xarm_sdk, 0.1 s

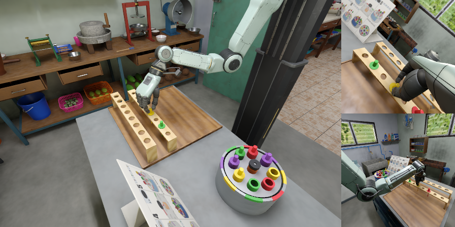R 652 -36 122, -1 0 -100, 92 38 0, 6, tips 19 39 149, 21 75 150, 8 53 89, -13 48 80. Camera 840 594 648, -32 -69 -65, -90 43 0
arm.set_servo_cartesian([652.4, -36.2, 122.2, -179.7, -0.3, 112.5])
arm.set_gripper_position(44)
arm.move_thumb(19.4, 38.9, 148.8)
arm.move_index(20.8, 75.1, 149.9)
arm.move_middle(8.2, 52.9, 89.0)
arm.move_ring(-13.4, 48.4, 79.8)

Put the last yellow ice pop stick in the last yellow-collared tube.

arm.set_servo_cartesian([652.1, -36.0, 120.8, -179.8, -0.3, 112.5])
arm.set_gripper_position(5)
arm.move_thumb(19.4, 43.4, 148.8)
arm.move_index(21.3, 71.1, 149.9)
arm.move_middle(8.1, 52.9, 88.9)
arm.move_ring(-13.4, 48.4, 79.9)
